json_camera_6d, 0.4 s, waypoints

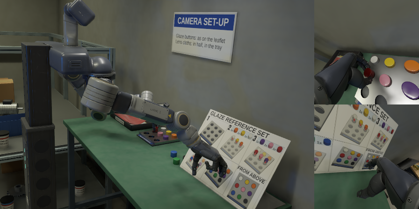R 188 253 1110, 1 95 30, 100 1 -6, 83, tips 14 -2 124, 23 95 126, 6 95 126, -10 40 66, -22 39 59. L -10 135 1741, 2 95 30, -24 30 -92, 26, tips 14 -27 124, 24 -68 125, 6 -69 125, -10 -41 59, -22 -41 53. Base. Camera 627, 6 -96 -26
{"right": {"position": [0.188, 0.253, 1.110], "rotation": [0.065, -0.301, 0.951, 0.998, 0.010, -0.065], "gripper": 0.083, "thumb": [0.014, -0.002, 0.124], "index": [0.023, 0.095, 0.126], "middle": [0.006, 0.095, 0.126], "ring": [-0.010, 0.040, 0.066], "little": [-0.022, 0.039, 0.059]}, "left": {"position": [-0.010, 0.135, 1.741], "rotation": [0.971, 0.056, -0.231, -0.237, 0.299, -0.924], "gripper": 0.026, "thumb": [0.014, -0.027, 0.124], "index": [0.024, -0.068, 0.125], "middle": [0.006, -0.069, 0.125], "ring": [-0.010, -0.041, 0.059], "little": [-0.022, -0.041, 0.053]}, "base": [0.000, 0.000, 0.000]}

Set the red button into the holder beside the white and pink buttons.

{"right": {"position": [0.188, 0.253, 1.110], "rotation": [0.065, -0.301, 0.951, 0.998, 0.010, -0.065], "gripper": 0.082, "thumb": [0.015, -0.002, 0.124], "index": [0.024, 0.095, 0.126], "middle": [0.006, 0.095, 0.126], "ring": [-0.010, 0.041, 0.065], "little": [-0.021, 0.039, 0.059]}, "left": {"position": [-0.011, 0.142, 1.743], "rotation": [0.971, 0.056, -0.231, -0.237, 0.299, -0.924], "gripper": 0.011, "thumb": [0.015, -0.032, 0.123], "index": [0.024, -0.065, 0.124], "middle": [0.006, -0.067, 0.124], "ring": [-0.010, -0.042, 0.059], "little": [-0.021, -0.041, 0.053]}, "base": [0.000, 0.000, 0.000]}
